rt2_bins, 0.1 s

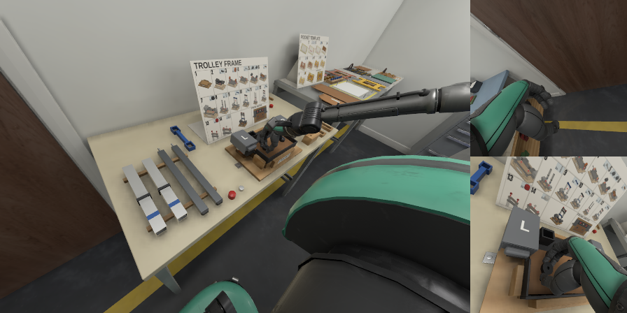R 390 -493 826, 0 1 -100, 92 -39 0, 18, tips 15 32 123, 23 65 124, 6 65 125, -10 41 58, -21 41 52. L 391 497 929, 0 0 -100, -90 -44 0, 31, tips 15 -24 125, 24 -70 125, 6 -70 125, -10 -40 66, -21 -39 60. Base. Head -42 34. Camera 169 -59 1199, 46 -55 -69, -65 -74 16

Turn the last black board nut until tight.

0 128 128 128 127 128 89 247 127 128 129 128 129 129 128 129 129 127 129 127 128 129 127 128 128 128 128 128 128 173 128 128 128 128 128 128 128 128 128 128 128 128 128 128 128 128 128 128 128 128
